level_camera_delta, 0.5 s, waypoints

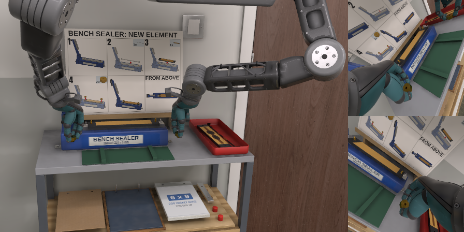R 34 429 1219, 0 100 -1, -23 1 97, 21, tips 15 29 124, 24 64 125, 6 65 125, -10 41 57. L -300 431 1144, -9 100 2, -25 0 -97, 21, tips 15 -29 124, 24 -65 125, 6 -66 125, -10 -41 57. Base. Camera 504, 1 29 96, 100 -4 0

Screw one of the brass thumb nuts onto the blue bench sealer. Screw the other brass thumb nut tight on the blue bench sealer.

R440454539500500500485t500511497i498495498m500494498r500502498 L539454562500462500485t501490497i499504499m500505498r499498498 B500500500
